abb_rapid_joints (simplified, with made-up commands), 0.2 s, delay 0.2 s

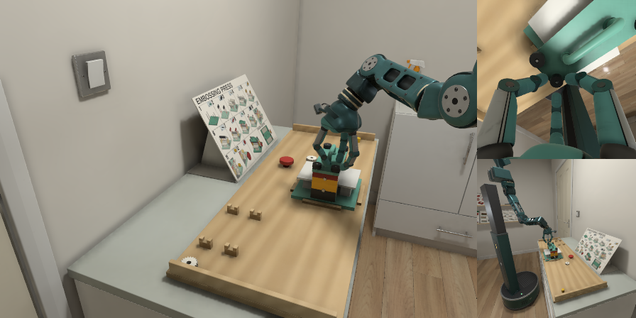R joints 83 25 72 38 -85 107, 200 -450 147, 0 -1 -100, -98 17 0, 34, tips 0 -25 152, 22 13 152, -22 13 153. Torso joints 841. Base. Camera 569 315 528, -13 -90 -42, -99 14 -1
MoveAbsJ [83.3,24.8,72.5,38.0,-84.8,107.3], v10, fine, tool0;
g_MoveTo 33.6;
Set_thumb [0.0,-25.0,152.4];
Set_index [21.7,12.5,152.3];
Set_middle [-21.8,12.6,152.6];
Set_torso [840.5];
Set_base [0.0,0.0,0.0];

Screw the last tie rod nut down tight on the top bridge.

MoveAbsJ [83.8,30.7,59.7,40.2,-94.2,85.3], v300, fine, tool0;
Set_thumb [0.0,-25.5,152.4];
Set_index [21.7,12.4,152.3];
Set_middle [-21.7,12.4,152.6];
